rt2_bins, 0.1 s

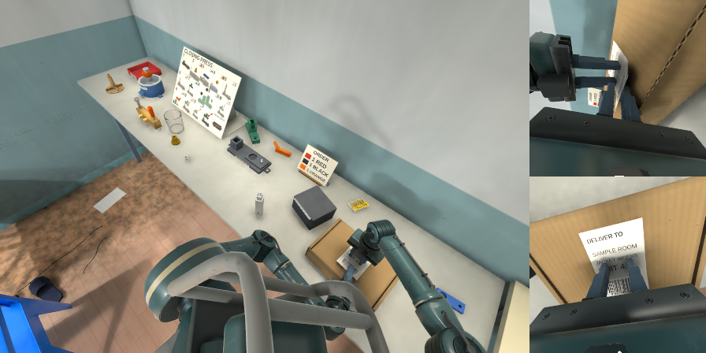R 527 -9 92, 1 0 -100, -1 -100 0, 30. L 464 -18 98, 92 25 -30, -31 1 -95, 12. Base. Camera 46 -2 931, 45 45 -78, 74 -67 4

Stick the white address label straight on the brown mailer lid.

0 128 128 128 128 128 128 185 121 128 130 128 128 128 227 128 128 128
